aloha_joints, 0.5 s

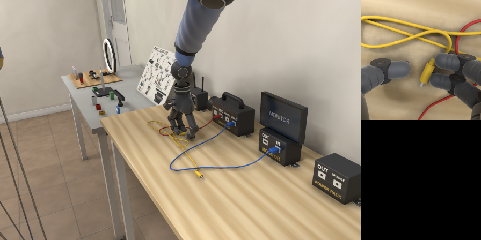R joints 67 61 -100 100 -62 -16 65, 624 -459 6, -1 0 -100, 49 87 0, 27, tips 0 -25 158, 15 27 159, -15 23 160. Torso joints 885. Base. Camera -352 -1015 558, 79 46 -40, 48 -87 -5
[1.171, 1.072, -1.742, 1.753, -1.087, -0.278, 1.142, 0.18, 0.000, -0.025, 0.158, 0.015, 0.027, 0.159, -0.015, 0.023, 0.160, 0.885, 0.000, 0.000, 0.000]

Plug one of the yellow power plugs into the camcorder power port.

[1.188, 1.085, -1.729, 1.777, -1.118, -0.274, 1.158, 0.17, 0.000, -0.024, 0.159, 0.015, 0.026, 0.161, -0.015, 0.023, 0.160, 0.885, 0.000, 0.000, 0.000]
